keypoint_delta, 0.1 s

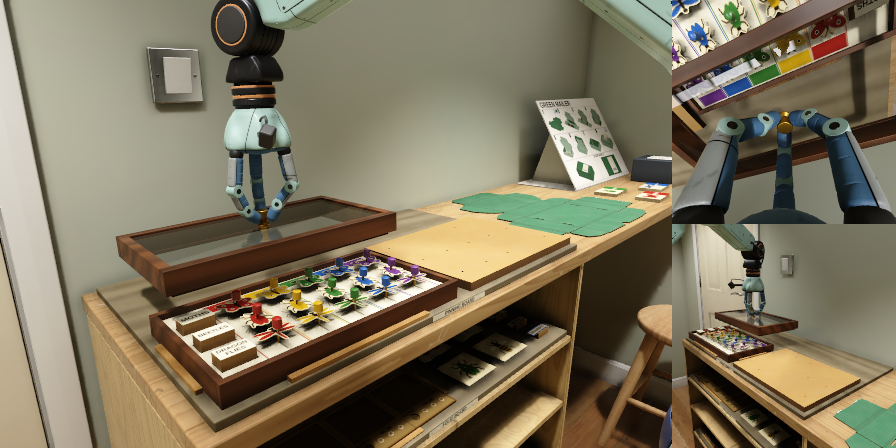R -111 159 654, 1 100 -1, -98 1 21, 11, tips 0 -13 146, 12 8 146, -12 7 146. Base. Camera 291, -1 27 96, 100 3 0

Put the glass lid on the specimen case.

R524497469511499496492500500t500525484i469483475m531482475
